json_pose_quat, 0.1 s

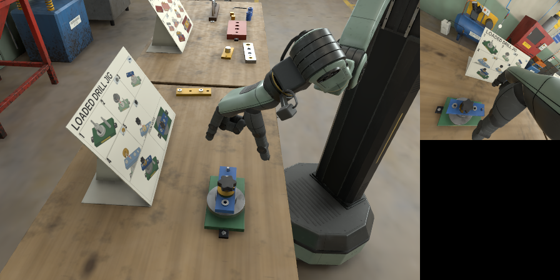R 713 196 210, 0 0 -100, 55 -84 0, 83, tips 20 -13 147, 20 125 148, 8 52 90, -13 48 80. Base. Camera 1001 608 649, -36 -67 -65, -88 47 0
{"arm": {"position": [0.713, 0.196, 0.210], "rotation": [0.002, -0.958, -0.286, 0.001], "gripper": 0.083, "thumb": [0.020, -0.013, 0.147], "index": [0.020, 0.125, 0.148], "middle": [0.008, 0.052, 0.090], "ring": [-0.013, 0.048, 0.080]}, "base": [0.000, 0.000, 0.000]}

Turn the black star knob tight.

{"done": true}
